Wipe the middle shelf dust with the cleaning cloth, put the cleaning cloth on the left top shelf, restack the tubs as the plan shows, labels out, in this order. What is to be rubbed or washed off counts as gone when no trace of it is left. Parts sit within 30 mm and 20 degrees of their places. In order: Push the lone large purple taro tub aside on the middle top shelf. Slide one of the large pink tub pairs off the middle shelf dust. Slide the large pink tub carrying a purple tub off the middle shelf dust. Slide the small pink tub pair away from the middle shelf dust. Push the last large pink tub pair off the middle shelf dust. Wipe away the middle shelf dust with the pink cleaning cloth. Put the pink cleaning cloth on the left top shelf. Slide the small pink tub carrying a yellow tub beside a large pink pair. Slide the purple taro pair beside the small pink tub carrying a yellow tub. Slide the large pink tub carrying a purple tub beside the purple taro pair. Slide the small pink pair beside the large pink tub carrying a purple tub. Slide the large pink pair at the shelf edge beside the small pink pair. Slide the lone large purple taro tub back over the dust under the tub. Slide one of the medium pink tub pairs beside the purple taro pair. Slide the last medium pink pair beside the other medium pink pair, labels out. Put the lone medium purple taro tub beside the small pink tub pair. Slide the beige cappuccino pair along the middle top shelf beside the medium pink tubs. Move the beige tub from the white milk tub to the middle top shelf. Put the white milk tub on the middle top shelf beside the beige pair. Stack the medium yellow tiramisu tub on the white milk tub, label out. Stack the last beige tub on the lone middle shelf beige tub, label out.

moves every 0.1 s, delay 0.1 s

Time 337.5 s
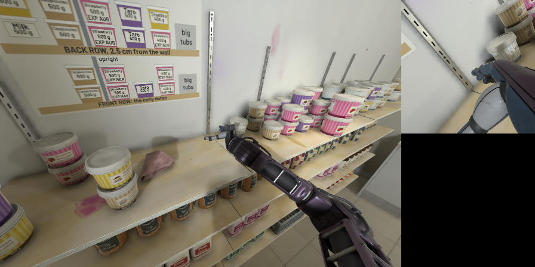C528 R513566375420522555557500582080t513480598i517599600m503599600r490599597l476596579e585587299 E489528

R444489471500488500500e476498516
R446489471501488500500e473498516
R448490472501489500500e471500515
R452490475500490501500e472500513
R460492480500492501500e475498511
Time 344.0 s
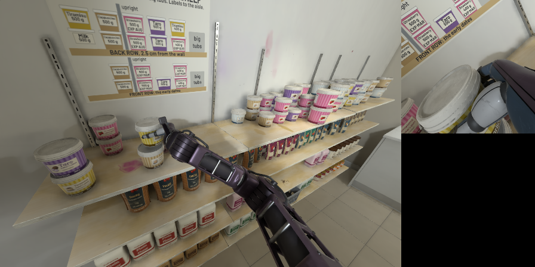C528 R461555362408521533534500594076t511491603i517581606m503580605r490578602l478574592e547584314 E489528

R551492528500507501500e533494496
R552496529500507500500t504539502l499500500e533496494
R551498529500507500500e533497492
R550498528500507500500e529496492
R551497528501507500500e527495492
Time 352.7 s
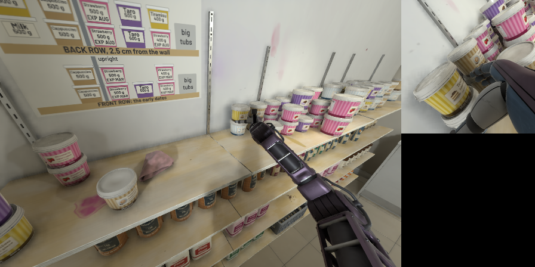C528 R554563403449521584586499552080t513485601i518594602m504595603r489595599l476592582e585582301 E489528

R451509466500490500500t500496498e505509492
R450510467500489500500e502509495
R451509467500489500500l500501499e499509497
R451509467500489500500
R451508467500489500500
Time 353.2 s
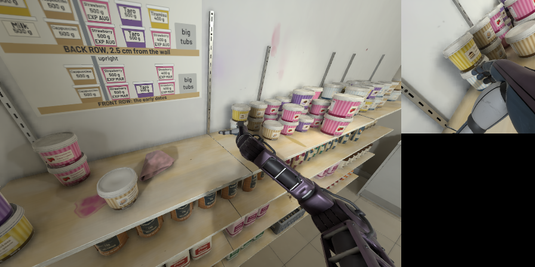C528 R532567387437521575576499565080t513481599i518598599m504599600r489599597l477595580e587587298 E489528

R450509467500489500500
R450509468500489500500e488511503
R450509468500490500500e486511504
R451509468500490500500e483511505
R451510467500489500500e480513505
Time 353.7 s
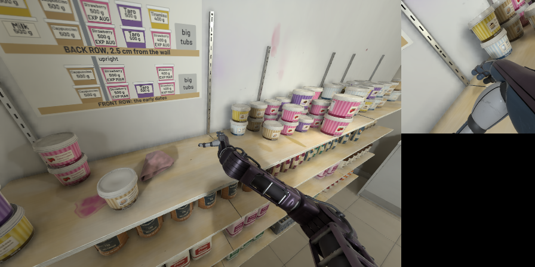C528 R509572371425521563564499577080t513480599i518598599m504599600r489599597l477596579e581593299 E489528

R451510468500489500500e479513505
R453510469500490500500e477513505
R457509471500491500500e477512504
R465508476500492500500
R473506482500494500500
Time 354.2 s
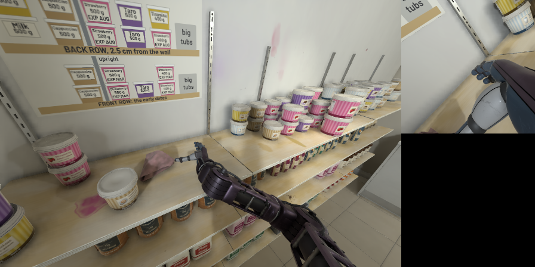C528 R487577356416521550551499586080t513480599i518598599m504599600r489599597l477596579e571599301 E489528

R484504489
R493502495
R498500498500499500500
hold
hold
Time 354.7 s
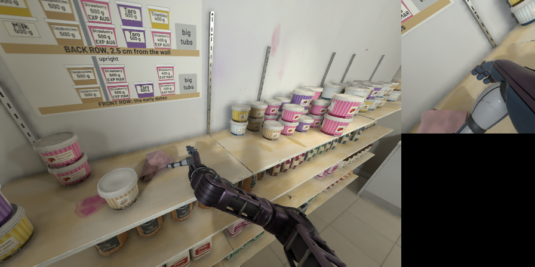C528 R482579352414521546547499588080t513480599i518598599m504599600r489599597l477596579e566602301 E489528

B499501500
B492505500
B480512500
B467521500
B457527500
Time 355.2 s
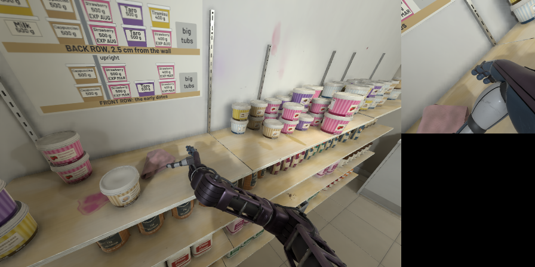C528 R481579351414521546547500588080t513480599i518598599m504599600r489599597l477596579e566602300 E489528

B450531500
B447533500
B446534500
B451531500
B458526500
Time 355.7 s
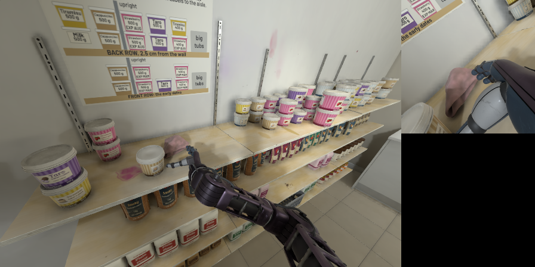C528 R482578352414521546547499588080t513480599i518598599m504599600r489599597l477596579e568602305 E489528

B469520499
B481512499
R500502505
hold
hold
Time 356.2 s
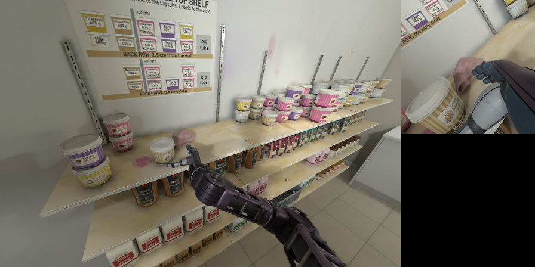C528 R482578353414521546547499588080t513480599i518598599m504599600r489599597l477596579e567602303 E489528

hold
hold
hold
hold
hold
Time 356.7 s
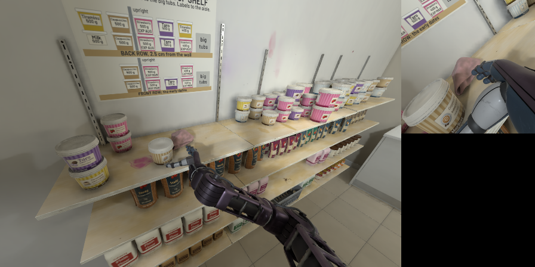C528 R481578352414521546547499588080t513480599i518598599m504599600r489599597l477596579e566602302 E489528

hold
hold
hold
R491500503
R483502509
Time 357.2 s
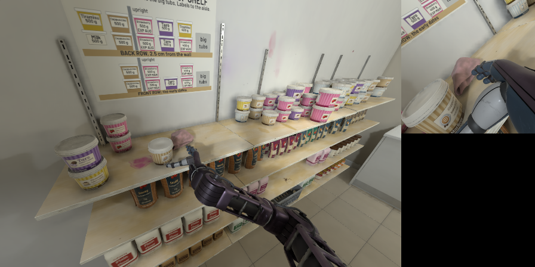C528 R481579352414521546547499588080t513480599i518598599m504599600r489599597l477596579e566602301 E489528

R473504515
R467504518500499500500
R466504518e471497509
R470503517t500505502i500497502m500495503r500496503l500494505
R478501512t500506503
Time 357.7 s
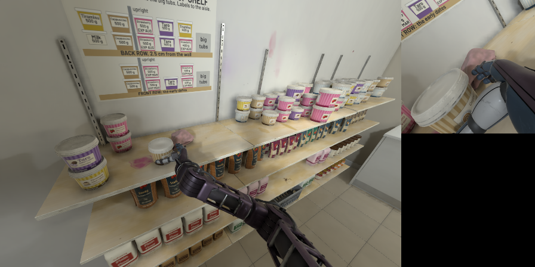C528 R468580360413521545546499589080t513481599i518598599m504599600r489599597l477596579e555602304 E489528

R484500508i500497503r500496503
R491499503i500496503m500496503r500495503l500496503
Ri500494503m500496502r500494503l500496503
Rt500504502i500492503m500495502r500494502
Ri500498501m500495501r500494501l500496502
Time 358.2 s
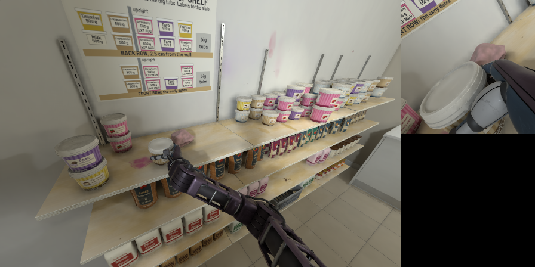C528 R463581363413521545546500589080t513487602i518592603m504592604r490591602l477588586e548601306 E489528

Rt500505502m500496501r500495500l500497502
Rt500501500m500494500r500495500l500499501
Rm500494500r500495500l500501500
Rt500499499m500495500r500495500l500497502
R499499499500500500500t500501500i500497501m500499500r500498500l500497501
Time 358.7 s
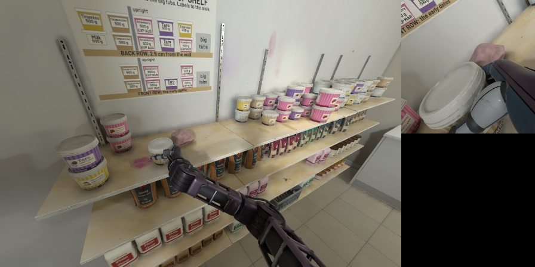C528 R463581363413521545546500589080t513488603i518592603m504584605r490583602l477585587e548601306 E489528

R498499498t500514504i500491503m500496501
Rt500528504i499485504m500493501r500497501
Rt501537502i499482503m500489500r500494501
Rm500488500r500493501
Rt502534502i500482504m500486500l499502499
hold
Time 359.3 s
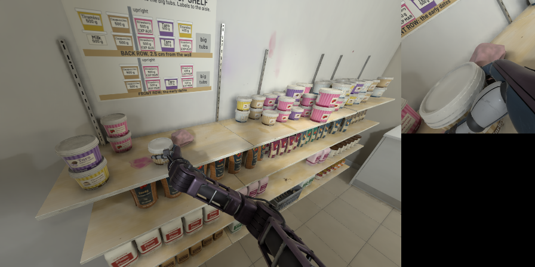C528 R463581363413520545546500589078t512494604i517586605m504584605r489583602l477579590e548601306 E489528

hold
hold
R498500499i500483503m500489499
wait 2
R501491498
R506482497
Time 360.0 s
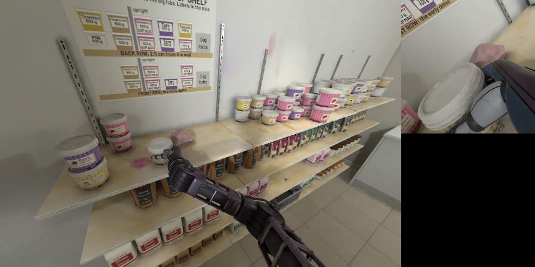C528 R463581364413520546546500589080t512491604i517587605m504582606r489581602l477578590e548601306 E489528

R521476495e519487505
R537478494500501500500e534487502
R551482499
R558489508
R558495518500501500500e550490487
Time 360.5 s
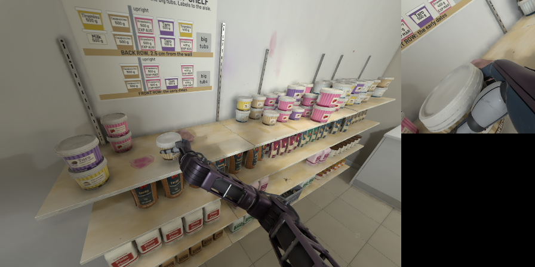C528 R475573363414521546547500588080t511491603i517587605m503582606r489581602l477579590e559597307 E489528

R555499524t505537502e546487486
R552499527500501500500e540486486
R552499528500501500500e536486486
R553499529e532485487
R553500529500502500500e528484488
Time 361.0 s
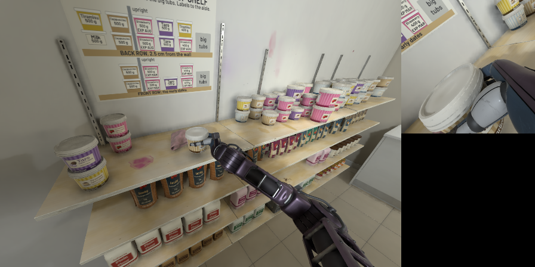C528 R502573375414521547548500588080t511491603i517587605m503582606r489581602l477579590e580591300 E489528

R554499529e524482490
R552499528e520481492
R549499527e515482495
R545499525500502500500e511482497
R536499519t505536502
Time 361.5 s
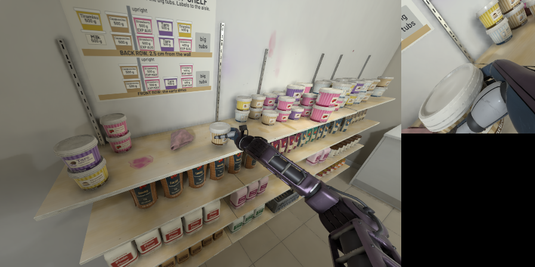C528 R527573390415521548549501587080t511491603i517587605m503582606r489581602l477580590e590583296 E489528

R525498513
R513498506
hold
hold
hold
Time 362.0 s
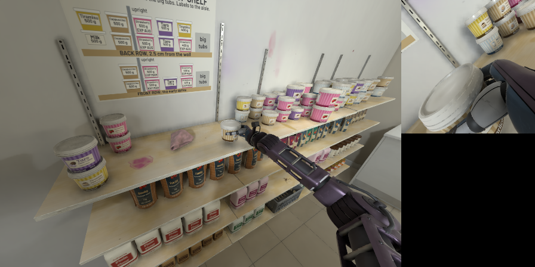C528 R539574397415521549550501586080t512491603i517587605m503582606r489581602l477580590e592578296 E489528

hold
hold
R498498496
hold
hold
hold
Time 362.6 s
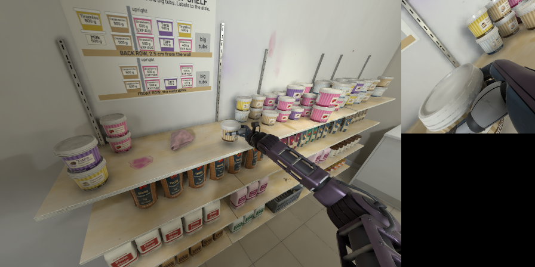C528 R539574397416521549551501586080t512491603i517587605m503582606r489581602l477580590e592578296 E489528

B501499500
B505494500
B512485500
B521473500
B529463500
B536456501
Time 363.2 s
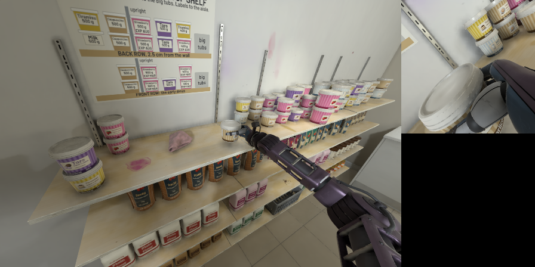C528 R539573398416521549551500586080t512491603i517586605m503582606r489581602l477580590e594578298 E489528

B540451501
B540450501
B539451500
B535457500
B530463500
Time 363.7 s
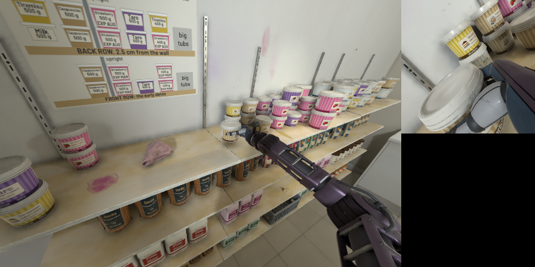C528 R539574397416521549551501586080t512491603i517586605m503582606r489581602l477580590e592578295 E489528

B522473501
B512485500
hold
hold
Ri500485503m500490500
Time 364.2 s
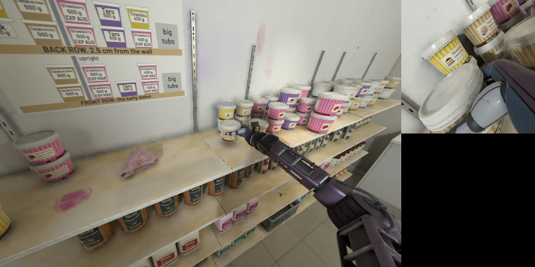C528 R538574396415521549550501586080t512491603i517586605m503582606r489581602l477580590e591578294 E489528

hold
hold
hold
hold
hold
